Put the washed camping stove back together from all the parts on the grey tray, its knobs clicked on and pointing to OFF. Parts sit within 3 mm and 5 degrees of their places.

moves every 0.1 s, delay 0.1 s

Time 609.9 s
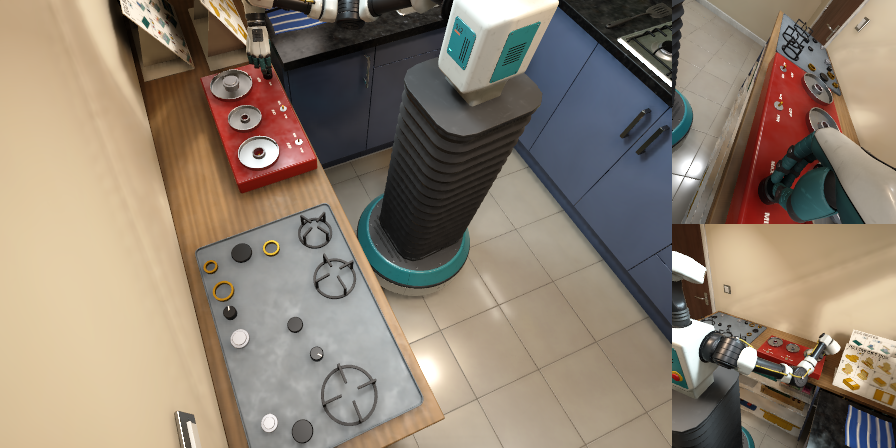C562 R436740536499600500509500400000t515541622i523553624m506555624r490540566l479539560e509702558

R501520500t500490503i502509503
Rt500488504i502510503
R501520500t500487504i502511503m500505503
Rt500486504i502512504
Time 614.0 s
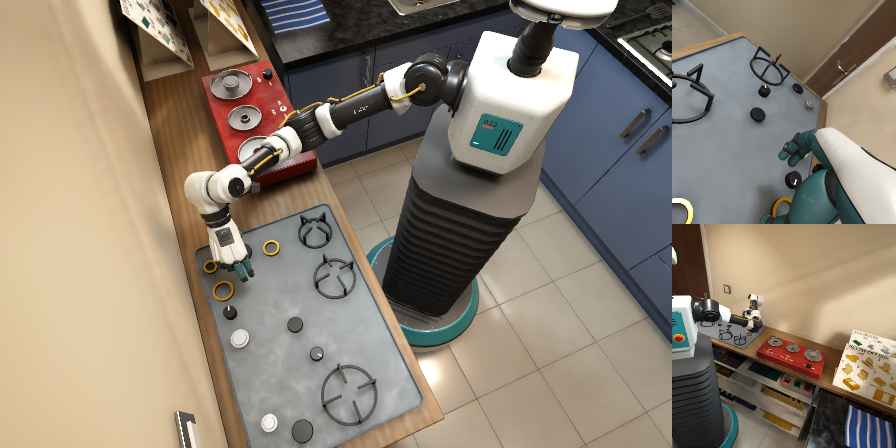C562 R436735352500600500537500407065t515506624i524587625m506587625r490540566l479539559e478701431

hold
hold
hold
hold
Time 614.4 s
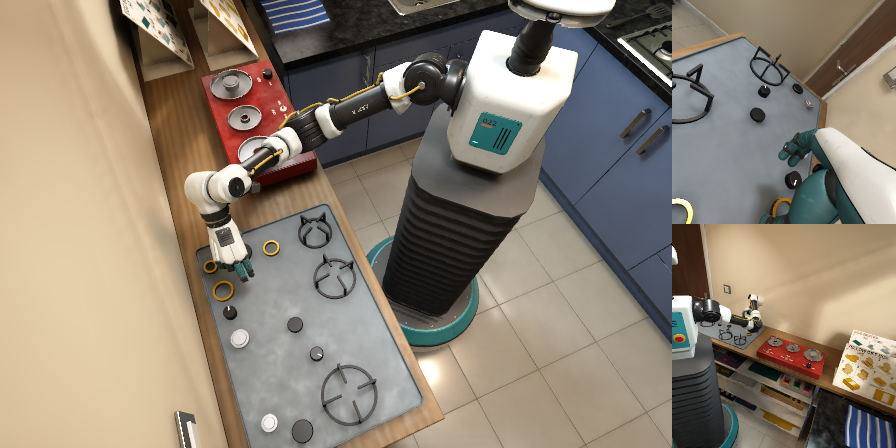C562 R437735352500600500537500407065t515506624i524587625m506587625r490540566l479539559e478702430

hold
R498501499500504500500
R493504496500509500500
R488509492500513500500
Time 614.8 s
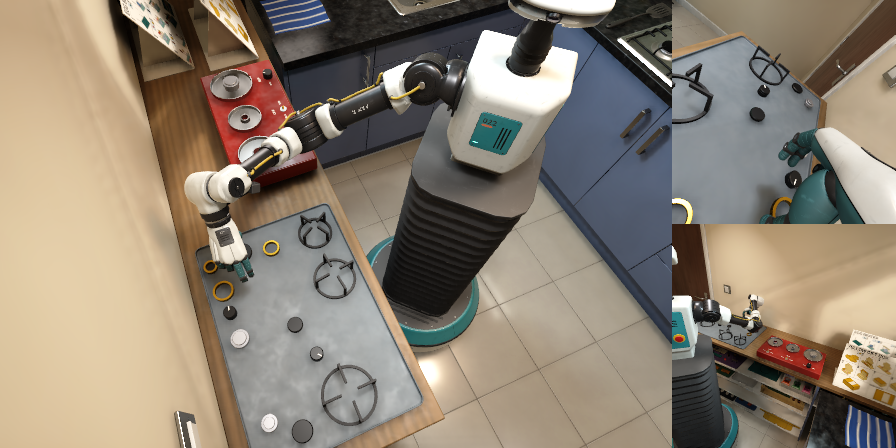C562 R436735352500600500535500406065t515506624i524587625m506587625r490540566l479539559e478702430

R484511490500517501500
R483513490500519501500
R482514491500520500500
R483515491500519500500
